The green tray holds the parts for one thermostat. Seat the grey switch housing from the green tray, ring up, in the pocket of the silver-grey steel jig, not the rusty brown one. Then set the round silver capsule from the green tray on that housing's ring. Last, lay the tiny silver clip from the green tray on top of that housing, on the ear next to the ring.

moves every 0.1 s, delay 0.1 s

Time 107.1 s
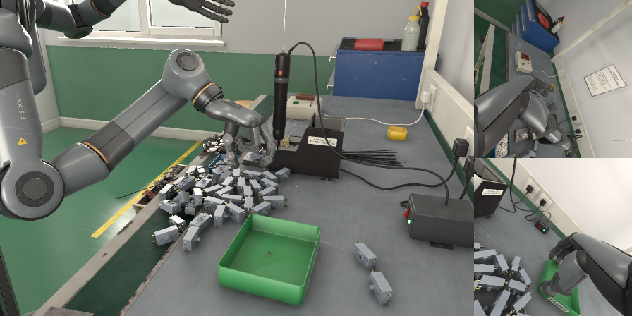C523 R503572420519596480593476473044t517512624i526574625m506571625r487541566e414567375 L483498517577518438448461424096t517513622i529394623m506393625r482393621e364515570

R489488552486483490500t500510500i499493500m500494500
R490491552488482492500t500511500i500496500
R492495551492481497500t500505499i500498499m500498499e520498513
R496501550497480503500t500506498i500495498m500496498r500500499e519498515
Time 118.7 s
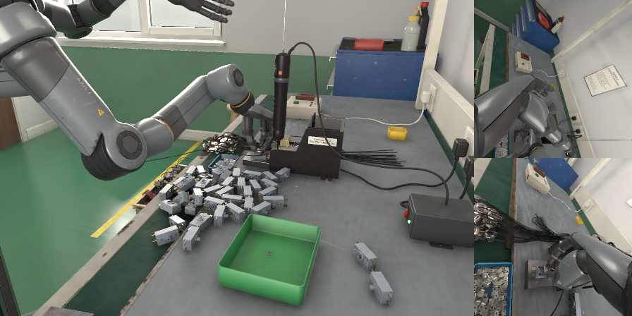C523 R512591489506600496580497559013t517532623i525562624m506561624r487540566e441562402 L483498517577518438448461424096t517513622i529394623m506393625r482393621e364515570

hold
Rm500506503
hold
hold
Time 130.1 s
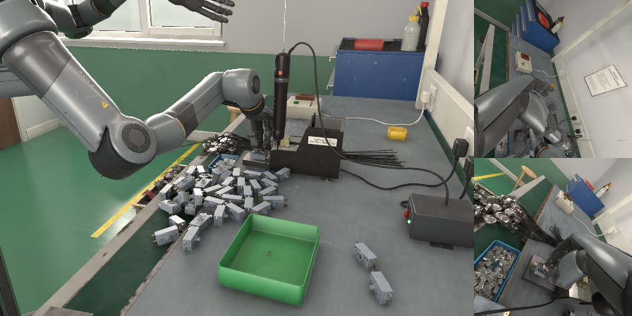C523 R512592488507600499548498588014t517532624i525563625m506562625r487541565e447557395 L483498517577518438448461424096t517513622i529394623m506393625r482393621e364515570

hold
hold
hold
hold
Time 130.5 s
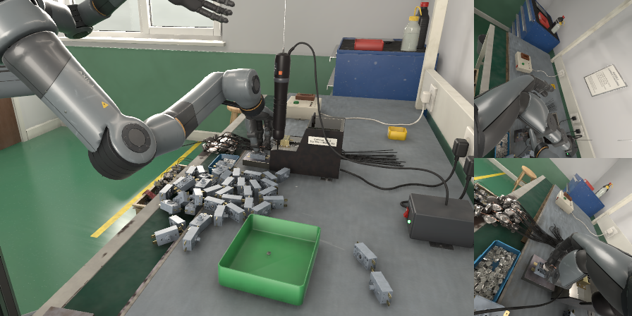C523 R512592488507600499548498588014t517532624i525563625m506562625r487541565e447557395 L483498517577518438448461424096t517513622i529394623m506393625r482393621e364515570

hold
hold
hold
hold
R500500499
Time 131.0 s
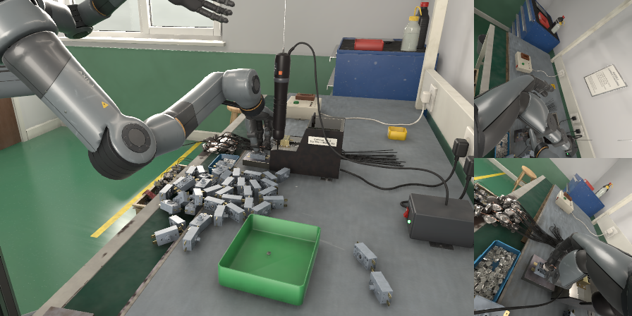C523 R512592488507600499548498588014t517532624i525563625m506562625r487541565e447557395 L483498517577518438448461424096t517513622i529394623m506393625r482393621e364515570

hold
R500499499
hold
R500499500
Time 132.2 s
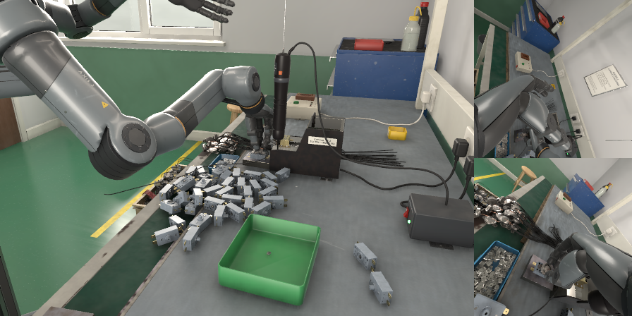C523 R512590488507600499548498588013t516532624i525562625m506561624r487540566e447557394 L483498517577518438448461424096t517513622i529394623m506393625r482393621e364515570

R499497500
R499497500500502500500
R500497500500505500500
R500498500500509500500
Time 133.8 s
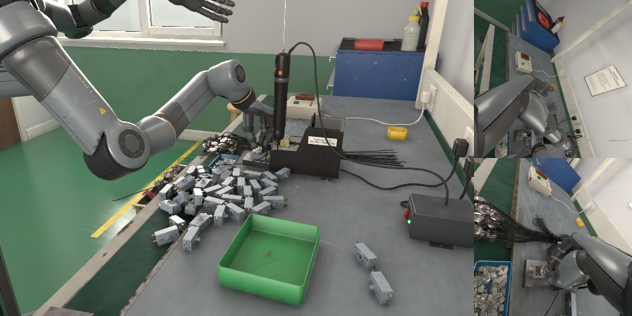C523 R511589488505600496578499562014t516531624i525562625m506562624r487541567e442561401 L483498517577518438448461424096t517513622i529394623m506393625r482393621e364515570

hold
hold
hold
hold
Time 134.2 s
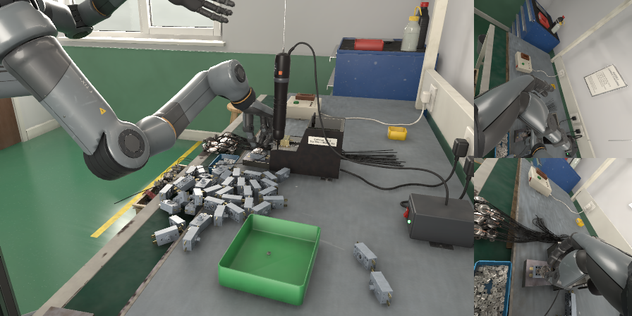C523 R511589488505600496578499562014t516531624i525562625m506562624r487541567e442561401 L483498517577518438448461424096t517513622i529394623m506393625r482393621e364515570

hold
hold
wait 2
R498500499504496500500
R497500499507491500500
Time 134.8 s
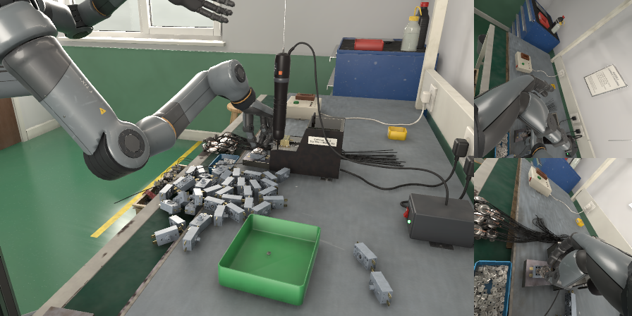C523 R511589488505600496578498563014t516531624i525562625m506562624r487541567e442561400 L483498517577518438448461424096t517513622i529394623m506393625r482393621e364515570

R498502498505490500500
R498503499502491500500
R499503500
R500504500500498500500
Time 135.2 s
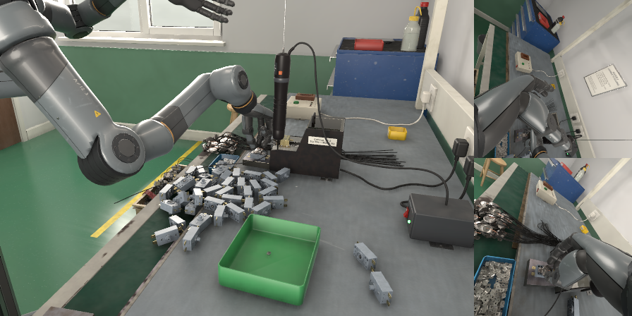C523 R510590488505600503569494573014t516531624i525562625m506562624r487541567e442561396 L483498517577518438448461424096t517513622i529394623m506393625r482393621e364515570

R500503501
R500503501
R501502501500499500500
R501502500500497500500
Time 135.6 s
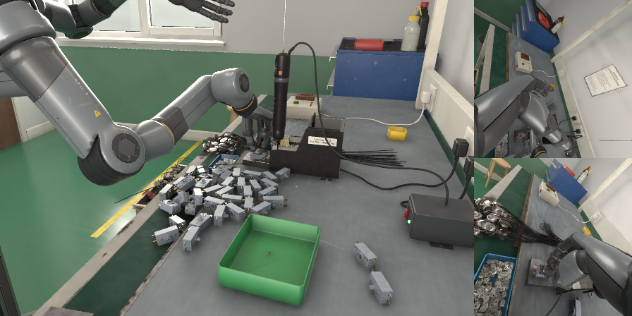C523 R510591488505600503568494573014t516531624i525562625m506562624r487541567e442561396 L483498517577518438448461424096t517513622i529394623m506393625r482393621e364515570

R501501500500496500500
R502501501500496500500
R502502501500495500500t500501500
R502502501500495500500m500501501
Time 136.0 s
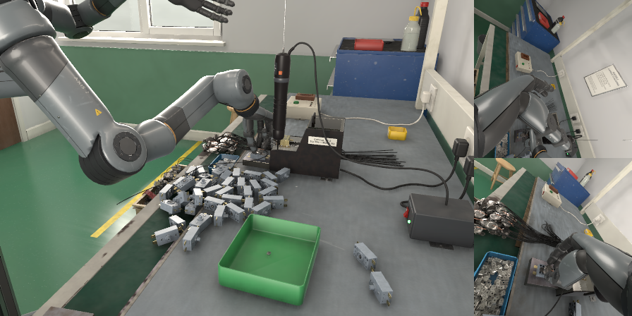C523 R511591488505600503563494577014t516531624i525562625m506561624r487541567e443560396 L483498517577518438448461424096t517513622i529394623m506393625r482393621e364515570

R501502500500496500500
R500502499500497500500t501501500
hold
hold
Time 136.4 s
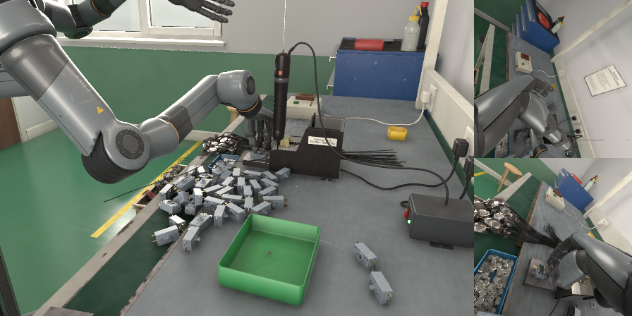C523 R511591489506600504559493581013t517532624i525562625m506561624r487541567e444559395 L483498517577518438448461424096t517513622i529394623m506393625r482393621e364515570

Rm500501501
hold
hold
hold
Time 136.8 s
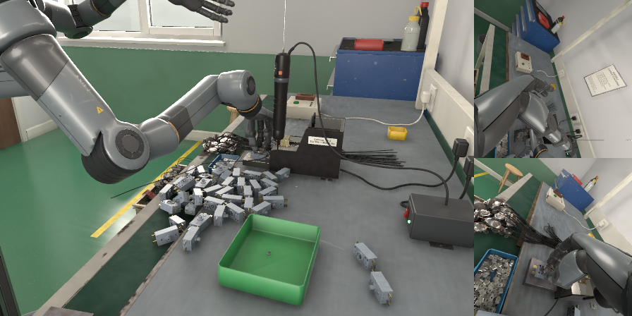C523 R511591489506600504559493581013t517532624i525562625m506561625r487541567e444559395 L483498517577518438448461424096t517513622i529394623m506393625r482393621e364515570

hold
Rt499500500
Rm500502501
hold
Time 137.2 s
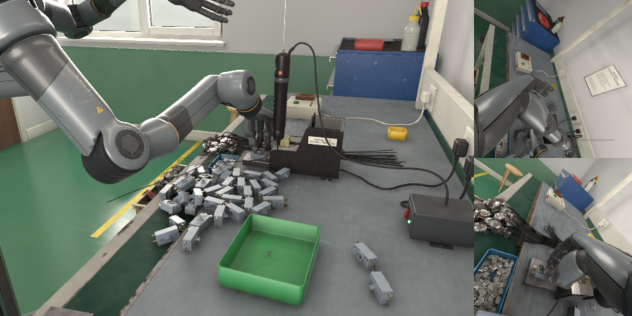C523 R511591489506600504559493581013t517532624i525562625m506561625r487541567e444559395 L483498517577518438448461424096t517513622i529394623m506393625r482393621e364515570

Rt500499500
hold
hold
hold
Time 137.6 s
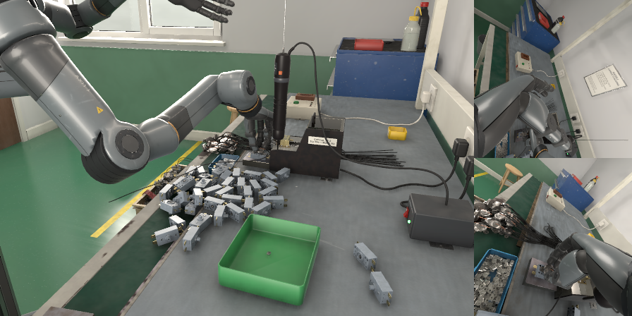C523 R511591489506600504559493581014t517531624i525562625m506562625r487541567e444559395 L483498517577518438448461424096t517513622i529394623m506393625r482393621e364515570

hold
hold
Rt500501500
hold
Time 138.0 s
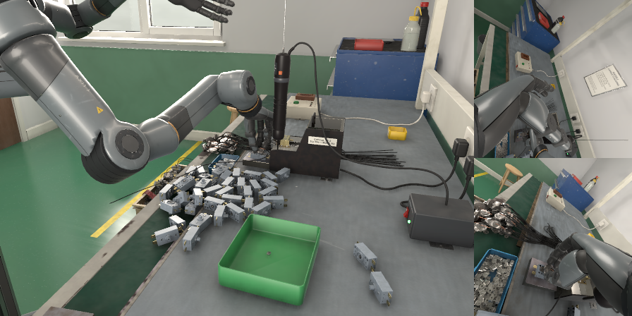C523 R511591489506600504559493581014t517531624i525562625m506562625r487541567e444559395 L483498517577518438448461424096t517513622i529394623m506393625r482393621e364515570

hold
hold
hold
hold
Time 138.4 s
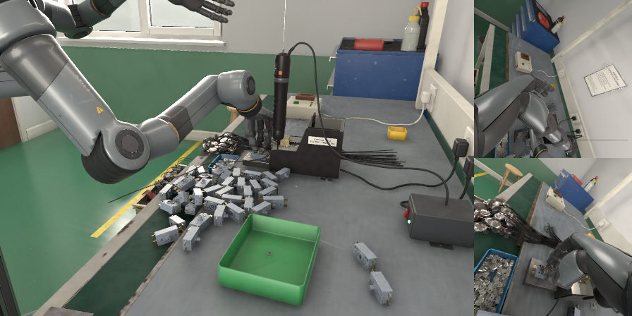C523 R511591489506600504559493581014t517532624i525562625m506562625r487541567e444559395 L483498517577518438448461424096t517513622i529394623m506393625r482393621e364515570

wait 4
R500501500
hold
R500500500
hold
R500499499
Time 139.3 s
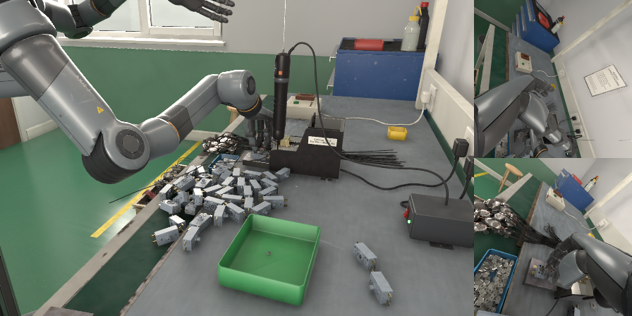C523 R511591489505600504559494581014t517532624i525562625m506562625r487541567e444559395 L483498517577518438448461424096t517513622i529394623m506393625r482393621e364515570

hold
Rm500501500
R499499500
R499498500
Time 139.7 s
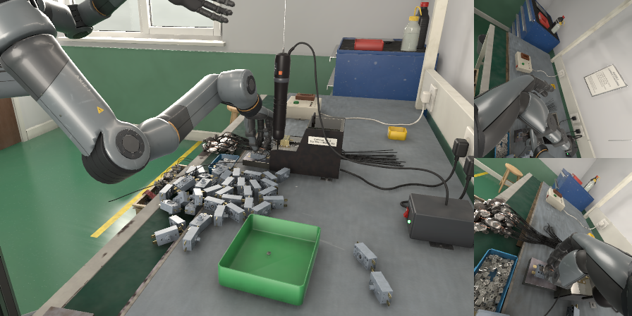C523 R511591488505600504559494581014t517532624i525562625m506563625r487541567e444559395 L483498517577518438448461424096t517513622i529394623m506393625r482393621e364515570

R500498500
R500498499m500499499
R500497499
R500496500m500499500
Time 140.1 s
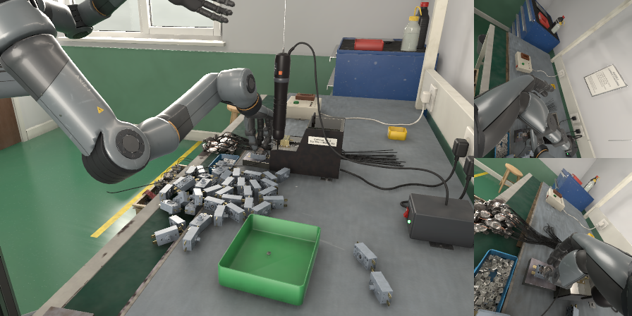C523 R511590488505600504559494581014t517532624i525562625m506563625r487541567e444559394 L483498517577518438448461424096t517513622i529394623m506393625r482393621e364515570

R500495500
R500494500
hold
hold
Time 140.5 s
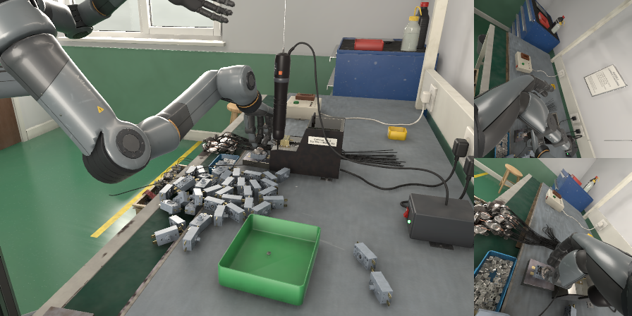C523 R511588488505600504559494581014t517532624i525562625m506562625r487541567e445559395 L483498517577518438448461424096t517513622i529394623m506393625r482393621e364515570

hold
hold
hold
hold
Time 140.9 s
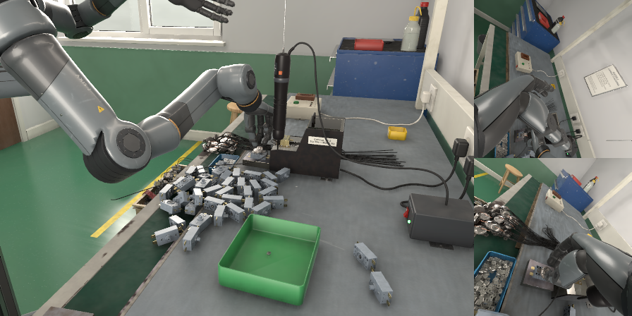C523 R511588488505600504559494581014t517532624i525562625m506562625r487541567e445559395 L483498517577518438448461424096t517513622i529394623m506393625r482393621e364515570

hold
hold
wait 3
R500500500499505502500
R499500500498510504500
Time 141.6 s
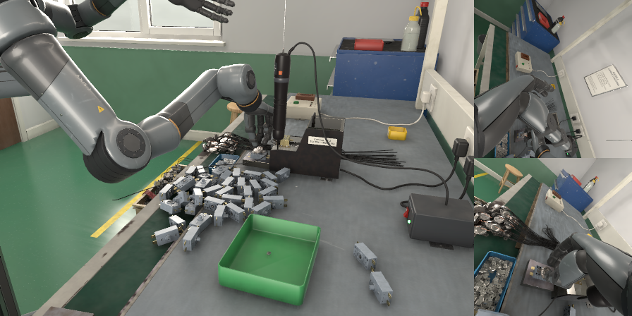C523 R511588488505600504560494580014t517532624i525562625m506562625r487541567e445559395 L483498517577518438448461424096t517513622i529394623m506393625r482393621e364515570

R498501500499514503500
R498502499500515501500
R498503499500512500500
R499504500499507500500
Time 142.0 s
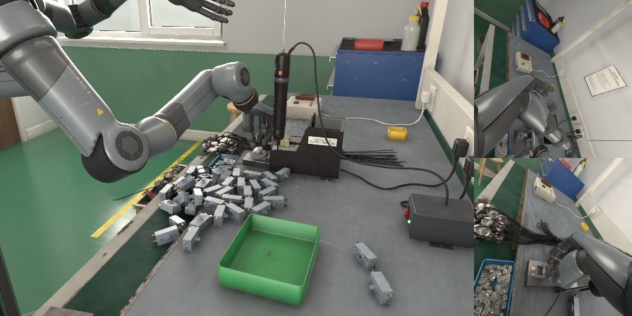C523 R510589488502600502576497565013t517532624i525562625m506562625r487541567e442561398 L483498517577518438448461424096t517513622i529394623m506393625r482393621e364515570

R500505500
R501503500
R501502501
R501502501
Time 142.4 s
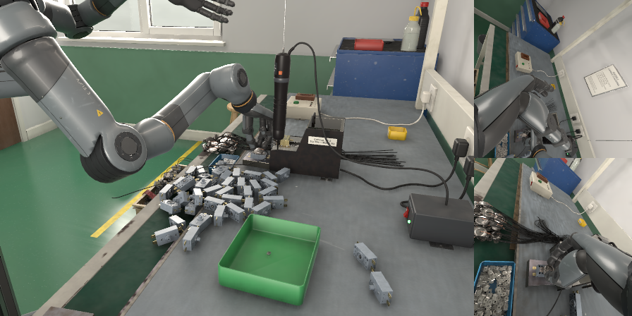C523 R511590488502600501577498564013t517532624i525562625m506562625r487541567e441561399 L483498517577518438448461424096t517513622i529394623m506393625r482393621e364515570

R501503501
R501503501
R501502501
R502502501
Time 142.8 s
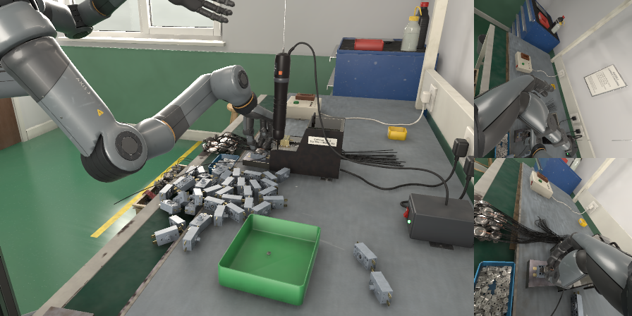C523 R511591488502600501577498564013t517532624i525562625m506562625r487541567e442561400 L483498517577518438448461424096t517513622i529394623m506393625r482393621e364515570

hold
R501502500
hold
hold
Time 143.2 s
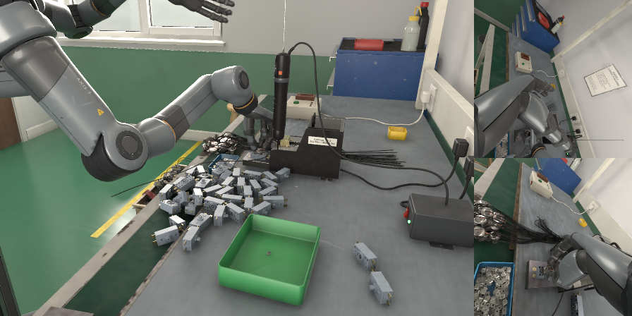C523 R511591489502600501577498564012t517532624i525562625m506560624r487541567e442561400 L483498517577518438448461424096t517513622i529394623m506393625r482393621e364515570

hold
Rm500503501
R500502500
Rt500499500
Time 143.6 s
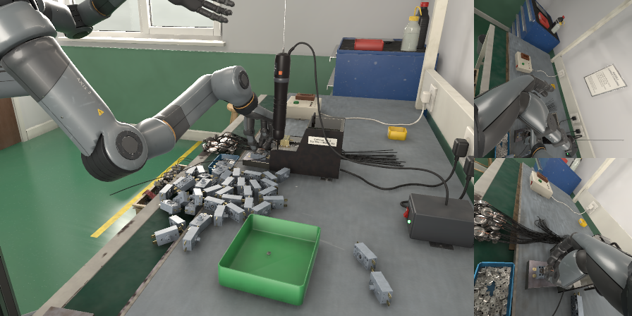C523 R511591489502600501577498564013t517532624i525562625m506560624r487541567e442561400 L483498517577518438448461424096t517513622i529394623m506393625r482393621e364515570

Rm500504502
hold
hold
Rm500504502
